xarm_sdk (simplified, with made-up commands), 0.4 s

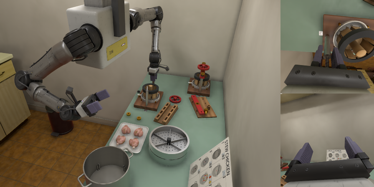R 199 -324 1256, 82 28 49, 28 -96 9, 94. L 127 433 967, 0 1 -100, 6 -100 -1, 27. Base. Camera 663 -909 1757, -37 76 -54, 90 44 0
right.set_servo_cartesian([199.1, -323.6, 1256.4, 10.0, -59.9, -172.6])
right.set_gripper_position(850)
left.set_servo_cartesian([127.0, 433.0, 967.0, -179.7, 0.0, 3.5])
left.set_gripper_position(248)
base.move(0.0, 0.0, 0.0)

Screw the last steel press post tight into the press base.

left.set_servo_cartesian([127.0, 433.1, 967.0, -179.9, -0.3, 26.2])
left.set_gripper_position(4)
